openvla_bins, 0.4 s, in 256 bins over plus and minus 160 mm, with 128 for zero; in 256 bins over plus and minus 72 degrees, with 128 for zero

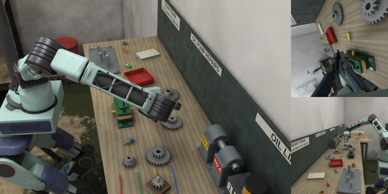R -9 2 1164, -19 -10 98, 12 98 13, 4. Base. Camera 814, 0 -80 -60

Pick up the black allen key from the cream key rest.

128 136 133 128 127 128 0 128 128 128
